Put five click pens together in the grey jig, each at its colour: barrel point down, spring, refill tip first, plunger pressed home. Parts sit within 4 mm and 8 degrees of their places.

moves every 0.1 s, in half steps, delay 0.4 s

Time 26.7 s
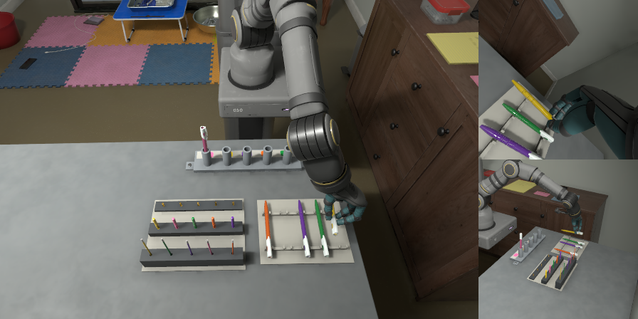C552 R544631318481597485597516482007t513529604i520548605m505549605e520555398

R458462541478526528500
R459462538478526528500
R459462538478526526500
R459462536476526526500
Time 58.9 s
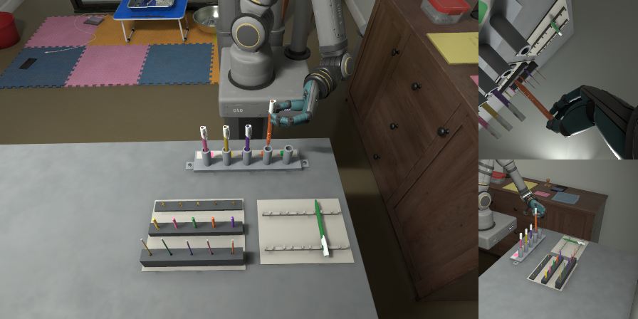C552 R517607364403501477523500403007t513529605i520549605m505548605e529539434

hold
R498500498
hold
hold
R497506496
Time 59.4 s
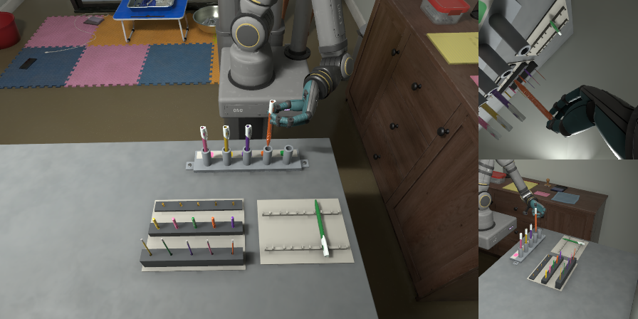C552 R517607364403501477523500403007t512529605i520549605m505548605e529539434

R497514496502500498500
R499520496
R498526498
R498536498
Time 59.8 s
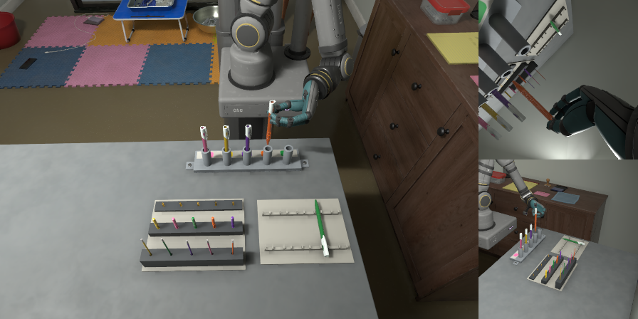C552 R517607364403501477523500403007t512529605i519548605m505548605e529539434

R498544498
R498550498
R498552500
R498544500
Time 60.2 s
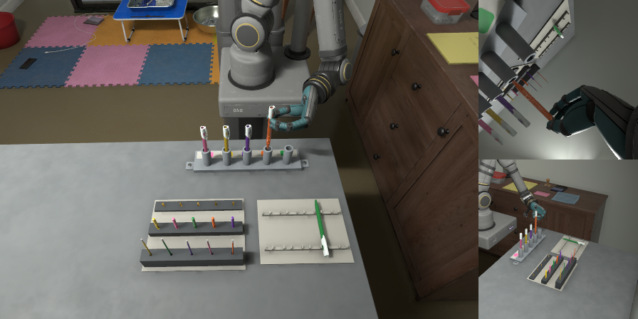C552 R517611363403502477523500403007t512529605i519548605m505548605e532540433

R498534500
R498520498
R498512498
hold
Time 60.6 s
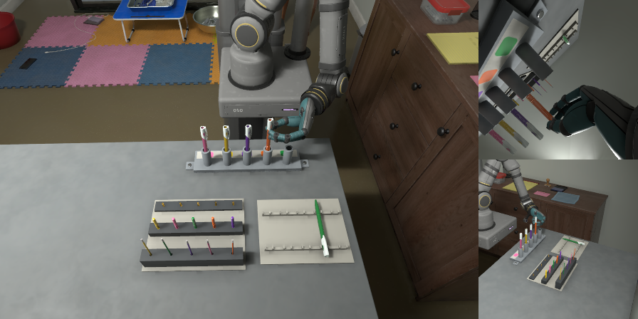C552 R517620363403501477523500403007t512529605i519548605m505548605e540545430

hold
hold
Rt501504499i500499500m500499500
Rt500501500
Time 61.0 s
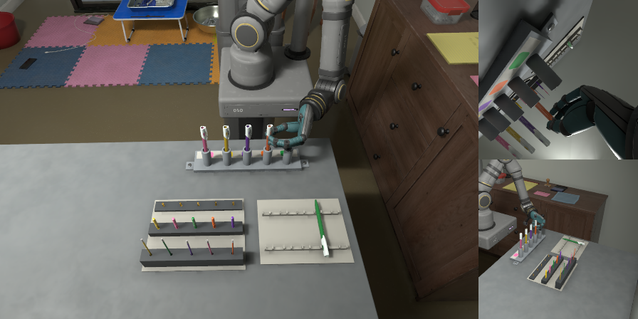C552 R517624363403502477523500403007t512529605i519548605m505548605e544548428

R500500500t500499500i500501500m500501500
Rt500498500i500501500
Rt500498500i500502500m500502500
Rt500498500i500503500m500503500
R498500498t500494500i500506500m500506500
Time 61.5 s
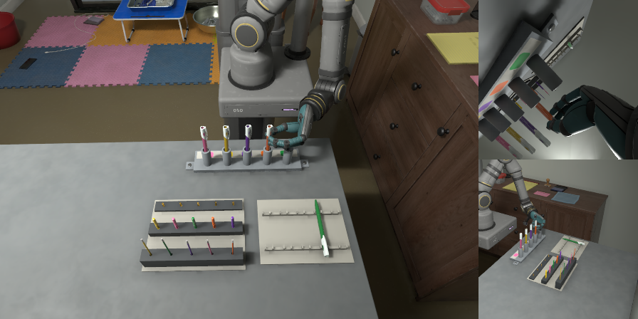C552 R517624363403502477523500403007t512529605i519549606m505549606e544548428

Rt501496500i500505500
Rt501497499
hold
hold
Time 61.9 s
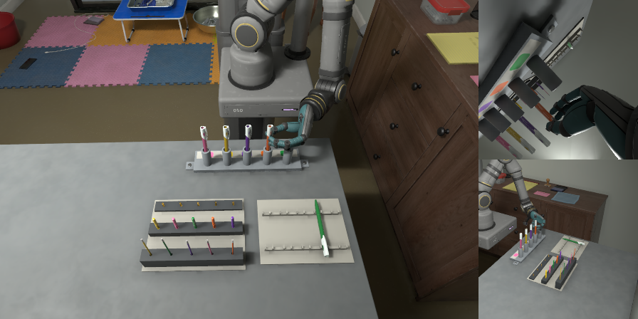C552 R517624364403502477523500403011t512527605i519550605m505550605e544548428

hold
hold
hold
R502498500
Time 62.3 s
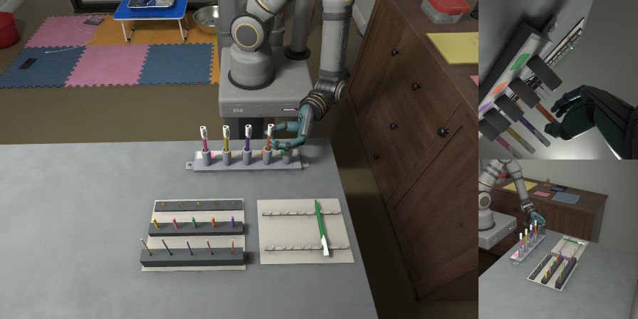C552 R517624363403502477523500403020t512523604i519555605m505555605e544548428

R515490504
R529478506500500498500
R535466507505494493500
R533456503513488490500
R520450501522484485500
R512446496525480480500
R505446493529478477500
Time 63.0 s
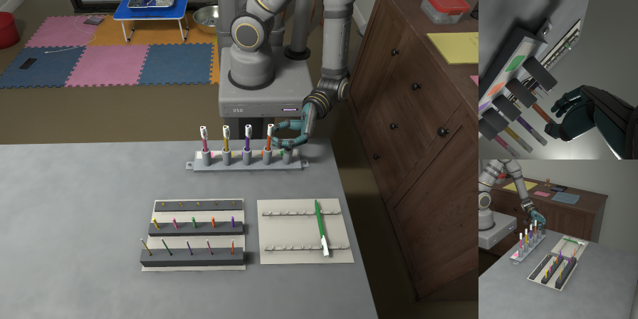C552 R520622364403502477523500403020t512522604i519555605m505556605e543547429

R502450490529476477500
R504462483529476477500
R506478475529476477500
R509496462529478477500
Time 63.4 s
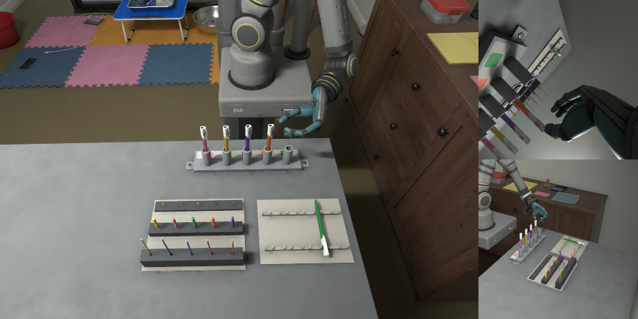C552 R525614364406514469532509406020t512522604i519555605m505556605e528538435

R509512454529478477500
R512520448529476477500
R512524448529476476500
R512524448529476476500
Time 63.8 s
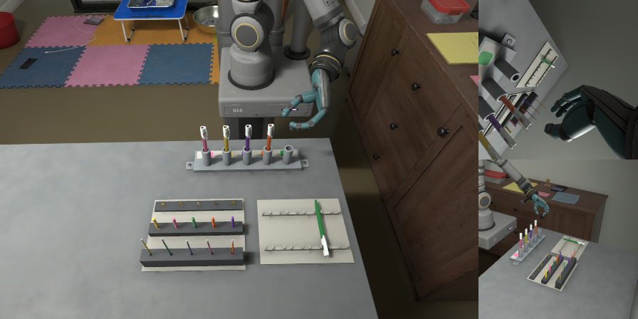C552 R526608362415533460548520414020t512522604i519555605m505556605e507534441

R510526448529476476500
R511524450527476478500
R509522452527478480500
R510518456524480482500
